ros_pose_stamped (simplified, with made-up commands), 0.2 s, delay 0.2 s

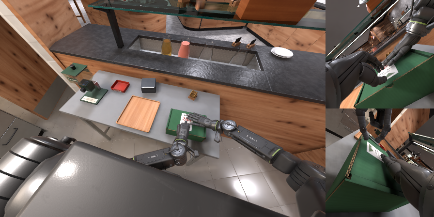R 480 -97 844, 11 31 -94, 30 90 33, 26, tips 47 87 62, 22 122 80, 4 130 84, -15 123 81, -33 104 72. L 407 -31 910, 53 -6 -85, -85 -7 -53, 18, tips 13 -24 104, 19 -54 105, 6 -54 105, -8 -34 56, -18 -33 50. Base. Head 17 56. Camera 117 21 1502, 54 17 -83, 30 -95 0
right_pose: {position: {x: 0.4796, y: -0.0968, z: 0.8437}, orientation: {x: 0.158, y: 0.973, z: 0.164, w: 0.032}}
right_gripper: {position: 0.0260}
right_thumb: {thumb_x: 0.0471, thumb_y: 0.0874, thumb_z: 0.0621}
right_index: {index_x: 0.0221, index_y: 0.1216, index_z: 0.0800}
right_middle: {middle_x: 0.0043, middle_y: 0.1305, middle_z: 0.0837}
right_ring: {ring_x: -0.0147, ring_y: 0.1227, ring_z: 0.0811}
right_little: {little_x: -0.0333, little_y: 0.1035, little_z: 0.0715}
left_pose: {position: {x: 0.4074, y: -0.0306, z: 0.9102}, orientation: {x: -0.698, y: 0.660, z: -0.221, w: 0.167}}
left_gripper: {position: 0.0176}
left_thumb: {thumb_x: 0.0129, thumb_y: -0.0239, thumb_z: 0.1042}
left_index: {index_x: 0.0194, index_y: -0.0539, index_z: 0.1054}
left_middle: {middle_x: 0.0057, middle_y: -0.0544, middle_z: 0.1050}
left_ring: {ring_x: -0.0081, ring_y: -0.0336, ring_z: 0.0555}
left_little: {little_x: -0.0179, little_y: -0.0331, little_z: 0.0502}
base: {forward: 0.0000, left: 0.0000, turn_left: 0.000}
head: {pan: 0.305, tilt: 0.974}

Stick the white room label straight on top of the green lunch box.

right_pose: {position: {x: 0.4591, y: -0.0982, z: 0.8446}, orientation: {x: 0.145, y: 0.976, z: 0.158, w: 0.023}}
right_gripper: {position: 0.0084}
right_thumb: {thumb_x: 0.0471, thumb_y: 0.0875, thumb_z: 0.0621}
right_index: {index_x: 0.0231, index_y: 0.1190, index_z: 0.0832}
right_middle: {middle_x: 0.0003, middle_y: 0.1170, middle_z: 0.0966}
right_ring: {ring_x: -0.0167, ring_y: 0.1163, ring_z: 0.0880}
right_little: {little_x: -0.0332, little_y: 0.1037, little_z: 0.0716}
left_pose: {position: {x: 0.3995, y: 0.0184, z: 0.9514}, orientation: {x: -0.663, y: 0.689, z: -0.246, w: 0.159}}
left_gripper: {position: 0.0557}
left_thumb: {thumb_x: 0.0128, thumb_y: -0.0044, thumb_z: 0.1042}
left_index: {index_x: 0.0194, index_y: -0.0738, index_z: 0.1054}
left_middle: {middle_x: 0.0057, middle_y: -0.0743, middle_z: 0.1050}
left_ring: {ring_x: -0.0081, ring_y: -0.0340, ring_z: 0.0549}
left_little: {little_x: -0.0178, little_y: -0.0327, little_z: 0.0499}
